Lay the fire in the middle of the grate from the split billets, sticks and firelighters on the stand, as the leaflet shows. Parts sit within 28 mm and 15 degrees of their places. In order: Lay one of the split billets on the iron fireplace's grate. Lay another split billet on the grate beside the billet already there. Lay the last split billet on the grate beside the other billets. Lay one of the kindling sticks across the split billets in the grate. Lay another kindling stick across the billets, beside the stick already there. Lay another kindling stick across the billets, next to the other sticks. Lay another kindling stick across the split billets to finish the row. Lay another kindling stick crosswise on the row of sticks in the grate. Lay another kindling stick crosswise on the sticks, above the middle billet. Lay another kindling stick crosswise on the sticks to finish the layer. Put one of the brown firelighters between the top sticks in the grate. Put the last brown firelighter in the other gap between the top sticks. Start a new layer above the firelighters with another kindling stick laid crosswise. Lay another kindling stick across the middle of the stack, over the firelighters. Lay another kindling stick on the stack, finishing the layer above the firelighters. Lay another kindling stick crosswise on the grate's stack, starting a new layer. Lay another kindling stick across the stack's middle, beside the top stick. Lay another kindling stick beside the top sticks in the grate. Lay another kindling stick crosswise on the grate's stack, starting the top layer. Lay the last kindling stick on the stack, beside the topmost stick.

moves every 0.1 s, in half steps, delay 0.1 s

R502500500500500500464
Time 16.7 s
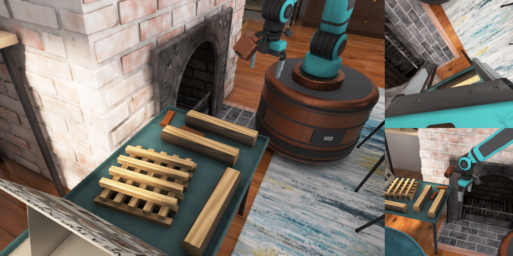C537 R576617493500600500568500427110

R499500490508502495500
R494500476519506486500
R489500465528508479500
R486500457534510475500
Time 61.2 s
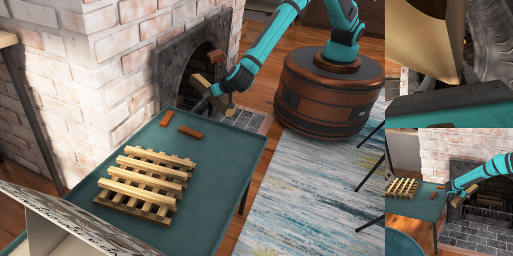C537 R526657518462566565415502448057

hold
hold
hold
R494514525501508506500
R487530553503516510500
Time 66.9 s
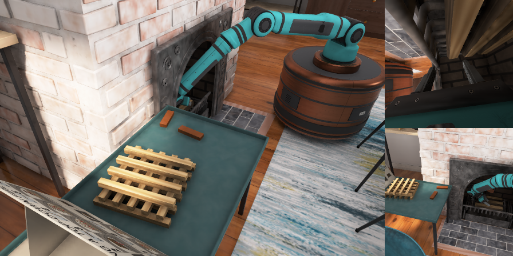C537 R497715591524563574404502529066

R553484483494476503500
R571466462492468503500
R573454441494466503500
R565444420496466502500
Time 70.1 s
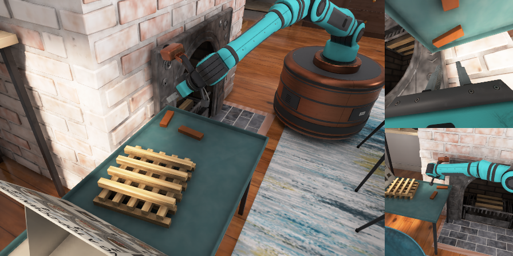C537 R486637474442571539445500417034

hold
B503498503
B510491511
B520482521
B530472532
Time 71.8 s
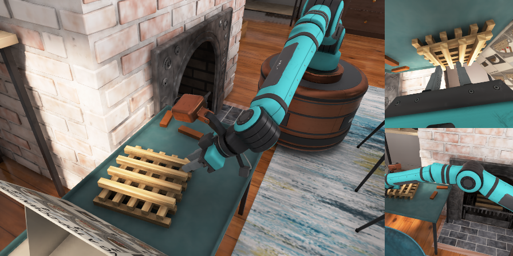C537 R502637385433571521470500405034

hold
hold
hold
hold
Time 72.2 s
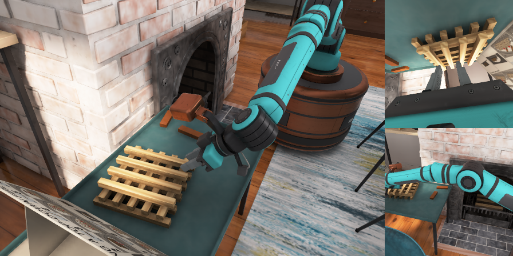C537 R501637386433571522470500405034

R477508516
R456516526
R448530531500502500500
R460538524
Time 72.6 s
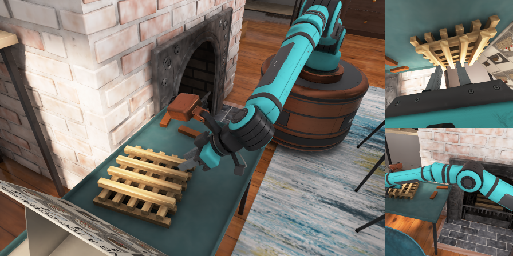C537 R496639388433571522470500405034

R479550514
R493560507
R500556504
R502544504
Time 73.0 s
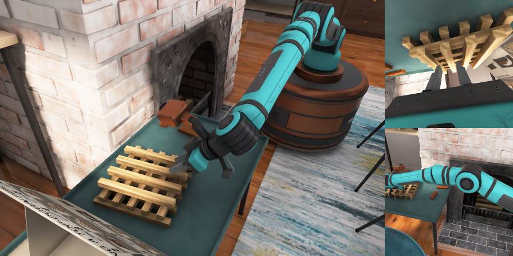C537 R493648390433571522469500405034

R502524504
R502512502
hold
R502500502498500502475
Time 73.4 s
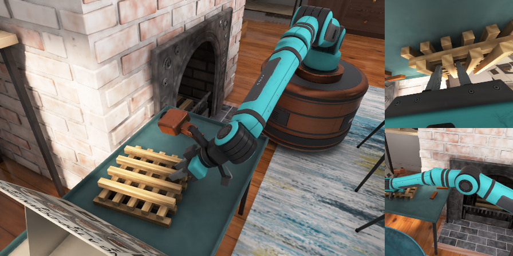C537 R493652390433571522469500405034

hold
hold
R500498502500500500500
R500496502
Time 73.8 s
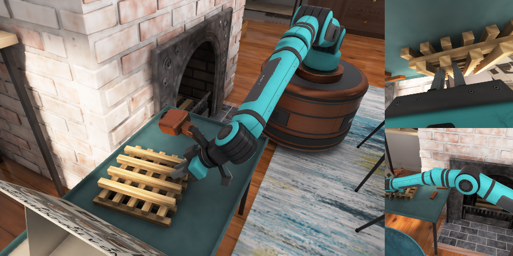C537 R493652390433571522469500405019

R500482504
R503466508
R502448522502500502500
R499440538504502502500
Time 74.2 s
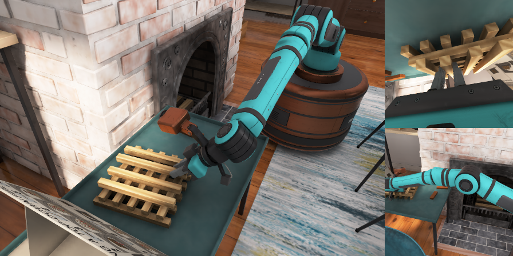C537 R492649390433571522469500405019

R497444562506502501500
R497458583506504501500
R497478601506504501500
R498500613508504501500
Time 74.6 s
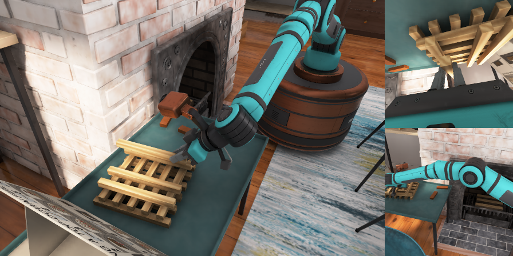C537 R492641401432569525468502405019

R500524618508504501500
R498540619508502501500
R499546608506502501500
R500542590506502501500
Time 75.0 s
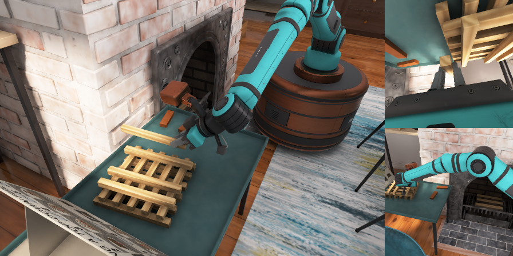C537 R491645420432568529466506406019

R501530560
R501514532
hold
hold
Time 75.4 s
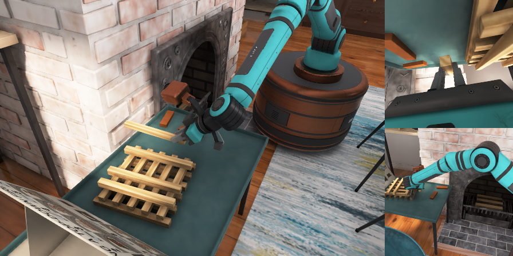C537 R491650429432567531466508406019

hold
hold
B496505500
B489514500
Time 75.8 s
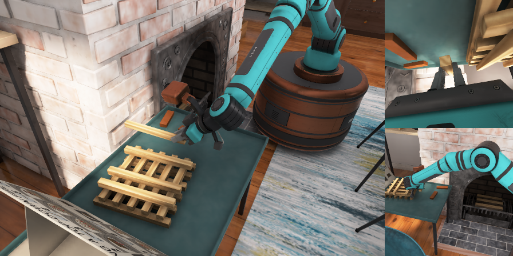C537 R491650429432567531466508406019

B481525500
B475535500
B469543502
B464548503
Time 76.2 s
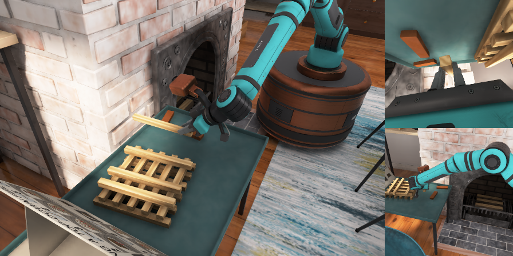C537 R502648439433567531465507407019

B460549500
B459548497
B460546496
B463543497
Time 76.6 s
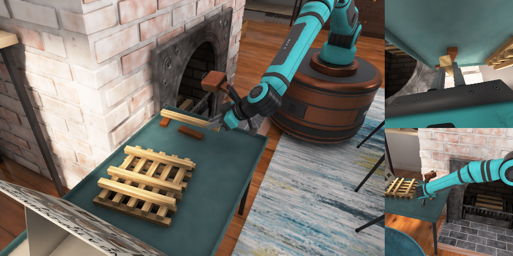C537 R526649452432567531465508407019

B468538498
B474532499
B481523500
B489514500
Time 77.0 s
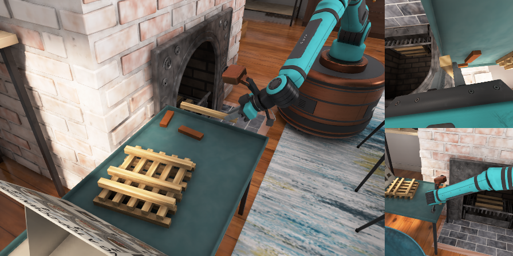C537 R542649464432567531465508407019

hold
hold
hold
hold
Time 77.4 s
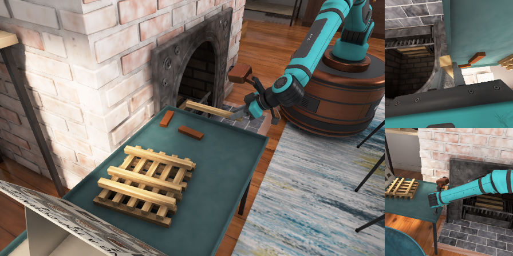C537 R544650465433567531465508407019

hold
R499508532500502500500 B500500500
R496520567500506500500
R491534603500510500500
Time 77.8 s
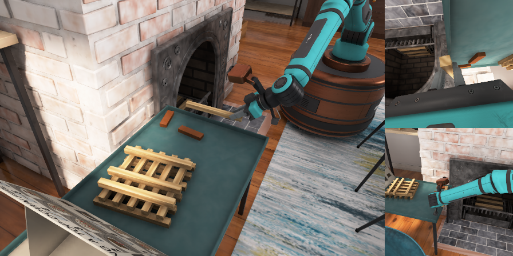C537 R544651467433567532464508407019

R491542621500510500500
R487548632500510500500
R488552636498510500500
R484556636498510500500
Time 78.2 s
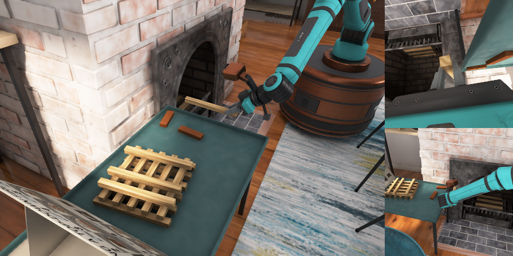C537 R542658487434567535459508409019

R482556634500510498500
R477556632500508498500
R471556633500506500500
R467554631
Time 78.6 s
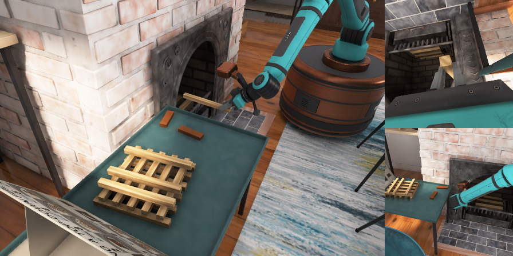C537 R538667509437568538455507411019

R463552632498504502500
R459552630
R459552628
R457552628
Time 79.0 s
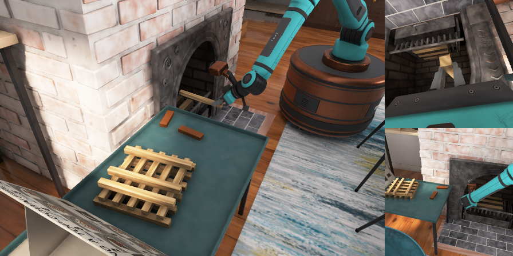C537 R532676531437568538453506412019

R457550628498502500500
R457550630
R457548628
R457550628498500502500
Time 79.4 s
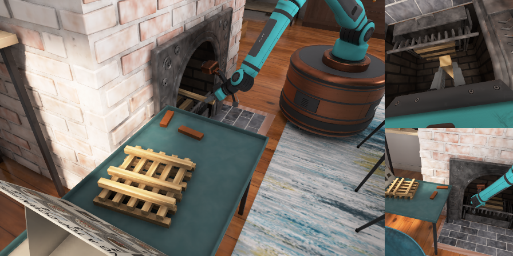C537 R524684552438568538452505412019

R457550628
R457552628498500502500
R457552628498500500500
R457552628498500500500
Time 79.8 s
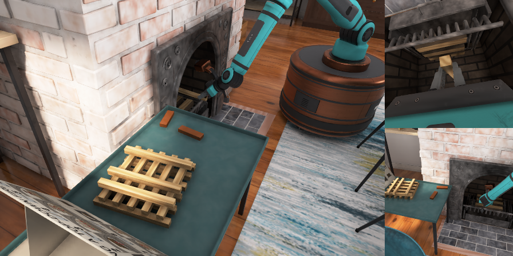C537 R516692574437568537452504412019

R459552628496500500500
R459554628
R461556628496498500500
R461560626
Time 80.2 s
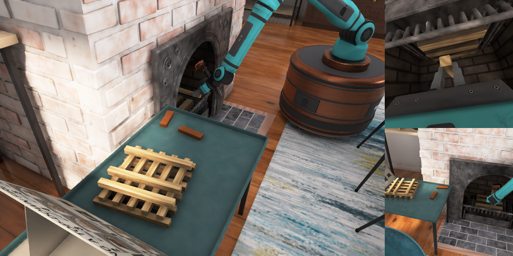C537 R509701595437570535453502412019

R462568622498498500500
R466578611498500500500
R469586599498500500500
R479588576498500500500
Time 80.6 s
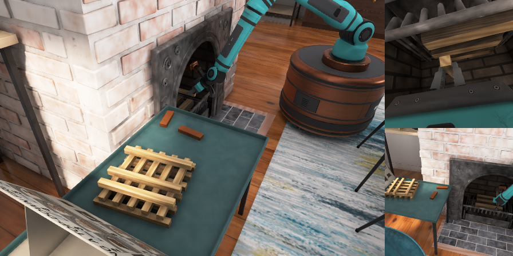C537 R502713615438571534453501412019

R486584551
R494568527
R497550514500500502515
R498530504
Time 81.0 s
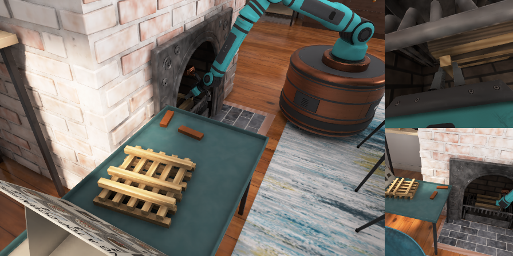C537 R500726623438571533453500412021

hold
hold
R504500498
R513488493
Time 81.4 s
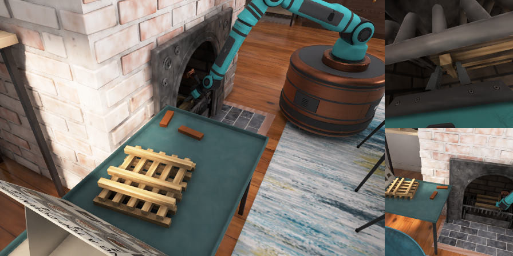C537 R499728624437571533453500412034

R527470486
R538444475
R545422464502500502500
R553410445506498501500
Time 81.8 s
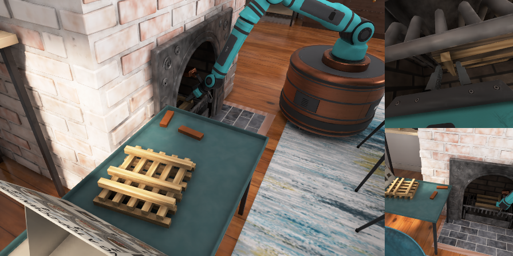C537 R504723621437570533454500411034

R558404429508498499500
R555414421508496499500
R546428426508498499500
R530456447506498499500
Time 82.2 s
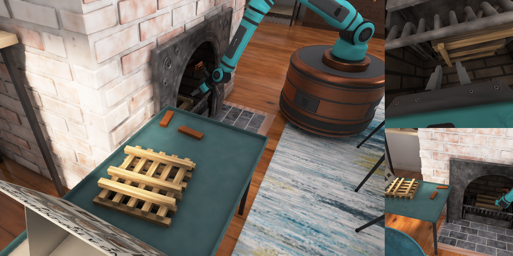C537 R513707610436569534455503411034

R515480471
hold
hold
hold
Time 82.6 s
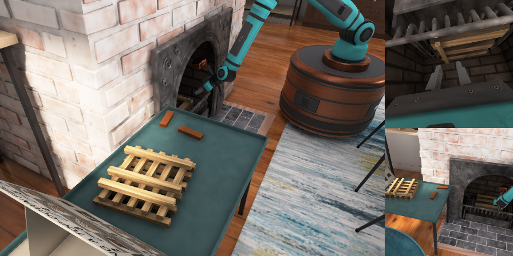C537 R515703605436568535456505411034

hold
R501488470504500502500
R503474440506502503500
R506458405509502507500
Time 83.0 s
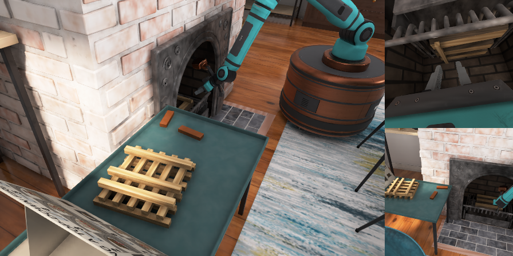C537 R516702601436567536455506411034

R508450389511502507500
R507448379511502509500
R507446377511504507500
R507446375509504507500
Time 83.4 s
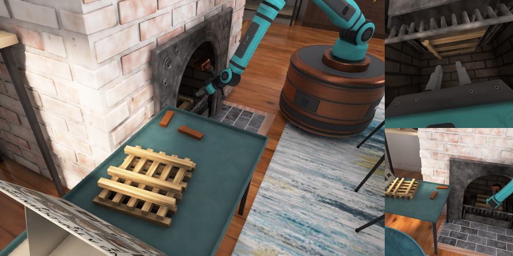C537 R517693582433562541454509412034

R505444375509504507500
R503442375507506507500
R499442378506506505500
R493440378504506504500
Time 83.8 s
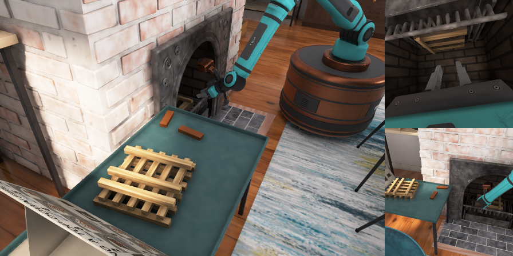C537 R517683562432557546450511414034

R485438379502506502500
R478434382498508500500
R472432384496508498500
R470432386494508497500
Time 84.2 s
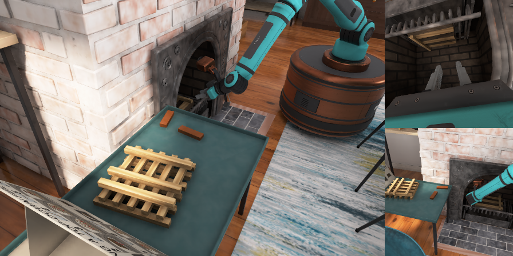C537 R514672542434557549447510416034

R466432389492508497500
R466432389490508497500
R464430389490508497500
R464430389488508495500
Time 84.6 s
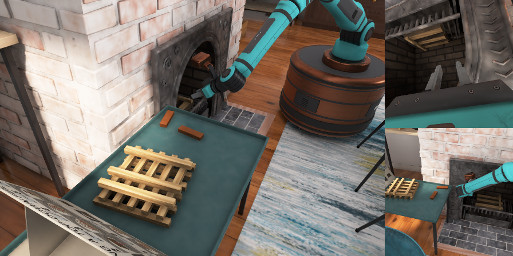C537 R509661523438561549443508418034

R464430389488508495500
R464428391488508495500
R467428393486506495500
R471434400486504495500
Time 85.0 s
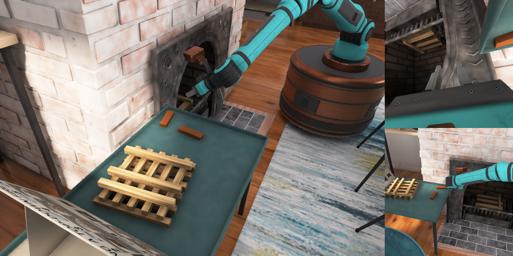C537 R503649505443567547439504421034

R477442416488502495500
R485462445492500497500
hold
R499494490498500500500
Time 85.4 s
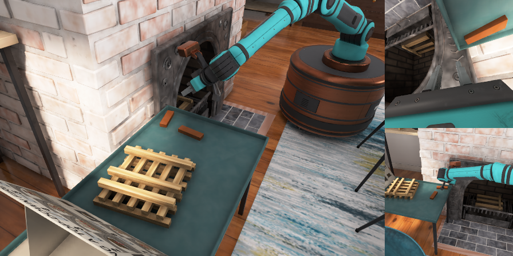C537 R500641494445571544438501421034

hold
hold
hold
B501498501
B505492506
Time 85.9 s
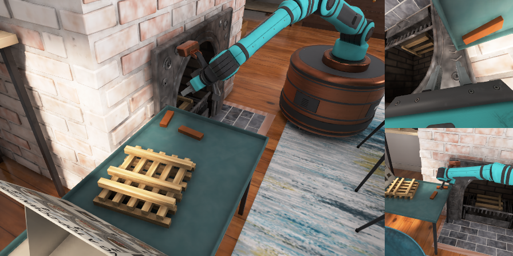C537 R500641493445571544438501421034

B512482512
B518472518
B523464524
B528458530
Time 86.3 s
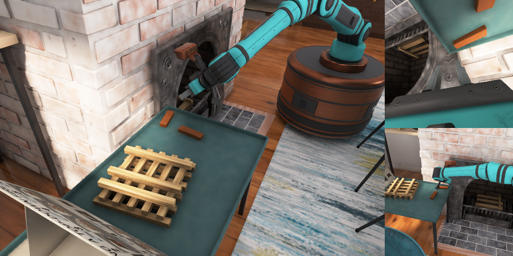C537 R497641479443571541442500419034

B532452534
B534447537
B536445538
B538444539
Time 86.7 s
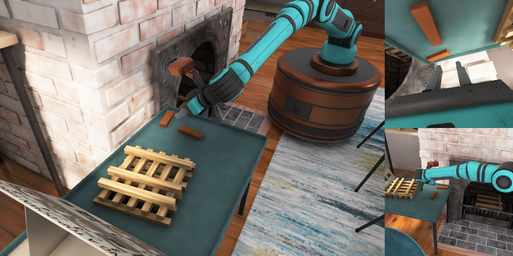C537 R494641442439571535451501413034

B538445539
R502502500 B536447538
B535450537
B530455530
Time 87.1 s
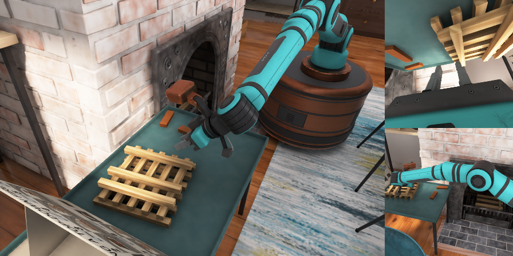C537 R497641400435571528461501408034

B525462525
B520470521
B515479516
B508488509
